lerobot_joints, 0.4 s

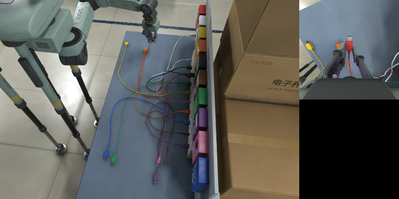R joints -98 99 77 117 -94 -97 -90, 569 304 110, 6 16 -98, 94 -33 0, 19. Torso joints 616. Base. Camera 693 -717 975, -8 56 -82, 99 14 0
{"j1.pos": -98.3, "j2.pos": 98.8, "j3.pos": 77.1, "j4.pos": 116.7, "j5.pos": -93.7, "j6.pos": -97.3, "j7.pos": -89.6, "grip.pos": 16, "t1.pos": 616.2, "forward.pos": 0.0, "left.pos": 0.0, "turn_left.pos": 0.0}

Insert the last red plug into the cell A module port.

{"j1.pos": -94.5, "j2.pos": 99.5, "j3.pos": 73.3, "j4.pos": 106.7, "j5.pos": -95.1, "j6.pos": -99.2, "j7.pos": -67.1, "grip.pos": 0, "t1.pos": 616.3, "forward.pos": -0.1, "left.pos": 0.0, "turn_left.pos": 0.0}
